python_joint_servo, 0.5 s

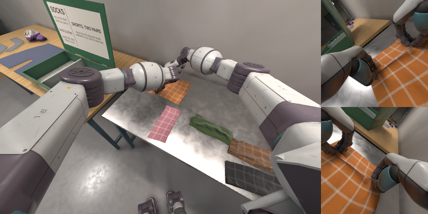R joints 85 34 -79 46 109 -49 -55, 907 -284 18, 0 1 -100, 61 79 1, 1, tips 23 53 148, 30 71 152, 6 77 152. L joints 94 -1 -106 66 47 -85 116, 779 -159 18, 1 1 -100, -80 -60 -1, 2, tips 23 -52 148, 30 -73 152, 6 -77 152. Torso joints 512. Base. Head -14 55. Camera 163 -18 673, 56 -14 -81, -25 -97 0
right.servo_j([1.480, 0.588, -1.376, 0.806, 1.903, -0.856, -0.966])
right.gripper.move(0.001)
right.move_thumb(0.023, 0.053, 0.148)
right.move_index(0.030, 0.071, 0.152)
right.move_middle(0.006, 0.077, 0.152)
left.servo_j([1.636, -0.024, -1.845, 1.158, 0.812, -1.486, 2.024])
left.gripper.move(0.002)
left.move_thumb(0.023, -0.052, 0.148)
left.move_index(0.030, -0.073, 0.152)
left.move_middle(0.006, -0.077, 0.152)
torso.move(0.512)
base.move(0.000, 0.000, 0.000)
head.move(-0.250, 0.951)

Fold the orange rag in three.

right.servo_j([1.478, 0.582, -1.374, 0.791, 1.906, -0.859, -0.974])
right.gripper.move(0.026)
right.move_thumb(0.021, 0.034, 0.154)
right.move_index(0.030, 0.081, 0.155)
right.move_middle(0.006, 0.081, 0.155)
left.servo_j([1.634, -0.027, -1.846, 1.150, 0.813, -1.484, 2.021])
left.gripper.move(0.025)
left.move_thumb(0.021, -0.035, 0.154)
left.move_index(0.030, -0.081, 0.154)
left.move_middle(0.006, -0.081, 0.154)
head.move(-0.248, 0.951)
